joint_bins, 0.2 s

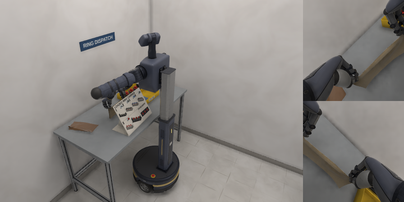R joints 55 21 -95 114 19 -87 89, 402 9 134, -6 -1 -100, 99 13 -6, 0, tips 14 39 125, 22 50 126, 4 50 125, -13 47 122, -28 49 109. L joints 68 64 -111 127 18 -54 82, 405 221 134, -6 1 -100, -98 18 6, 0, tips 15 -38 125, 22 -49 125, 3 -46 125, -13 -47 122, -27 -49 110. Torso joints 883. Base. Camera -876 1487 1246, 46 -73 -51, -85 -53 0

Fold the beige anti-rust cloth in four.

127 126 129 118 133 135 124 0 128 128 128 128 128 128 128 128 128 128 128 128 128 128 128 132 122 122 118 135 134 128 0 128 128 128 128 128 128 128 128 128 128 128 128 128 128 128 129 128 128 128
